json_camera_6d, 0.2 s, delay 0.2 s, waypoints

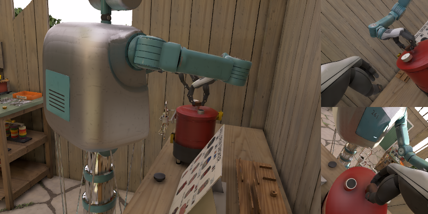R 177 -21 1214, -6 96 28, -98 -11 17, 27, tips 16 26 124, 21 67 125, 4 68 125. L 170 -113 1414, 38 92 0, -78 32 54, 21, tips 15 -29 125, 21 -64 125, 4 -65 125. Base. Camera 1401, 6 -96 -27
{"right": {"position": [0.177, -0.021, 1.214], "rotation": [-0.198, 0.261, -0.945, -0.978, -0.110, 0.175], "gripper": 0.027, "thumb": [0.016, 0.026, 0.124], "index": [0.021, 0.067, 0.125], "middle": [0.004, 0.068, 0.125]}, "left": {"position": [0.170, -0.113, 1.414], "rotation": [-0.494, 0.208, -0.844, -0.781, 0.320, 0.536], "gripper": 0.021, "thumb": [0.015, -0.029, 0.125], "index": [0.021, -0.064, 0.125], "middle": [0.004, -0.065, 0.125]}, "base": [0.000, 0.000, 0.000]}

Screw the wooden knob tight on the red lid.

{"right": {"position": [0.176, -0.021, 1.214], "rotation": [-0.762, 0.136, -0.633, -0.645, -0.245, 0.724], "gripper": 0.011, "thumb": [0.016, 0.033, 0.122], "index": [0.021, 0.062, 0.124], "middle": [0.004, 0.064, 0.124]}, "left": {"position": [0.170, -0.113, 1.414], "rotation": [-0.491, 0.210, -0.846, -0.784, 0.319, 0.533], "gripper": 0.021, "thumb": [0.015, -0.028, 0.125], "index": [0.021, -0.064, 0.125], "middle": [0.004, -0.065, 0.125]}, "base": [0.000, 0.000, 0.000]}
